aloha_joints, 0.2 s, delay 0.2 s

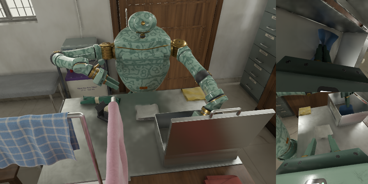R joints 115 70 -85 118 151 -66 -35, 482 -158 196, 7 82 -57, 99 1 14, 40. L joints 91 21 -41 48 99 -103 55, 758 210 73, 29 -41 -86, 7 -89 44, 3. Torso joints 166. Base. Camera 1332 -43 769, -81 0 -59, 2 100 -3
[1.592, 0.367, -0.710, 0.837, 1.733, -1.796, 0.967, 0.03, 2.008, 1.217, -1.475, 2.067, 2.640, -1.144, -0.616, 0.36, 0.166, 0.000, 0.000, 0.000]

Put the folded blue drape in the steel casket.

[1.575, 0.378, -0.705, 0.837, 1.727, -1.783, 0.945, 0.03, 2.008, 1.217, -1.475, 2.067, 2.640, -1.144, -0.616, 0.36, 0.166, 0.000, 0.000, 0.000]
